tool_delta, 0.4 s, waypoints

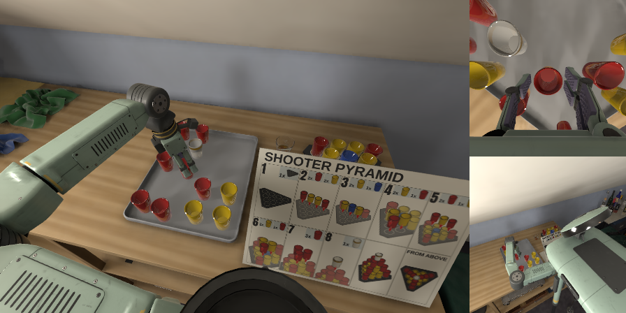R -156 520 443, 15 98 9, 54 0 -84, 61. Base. Head 12 48. Camera 585, 0 74 67, 100 0 0

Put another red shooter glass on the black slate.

R500500500500500500479 B500500500
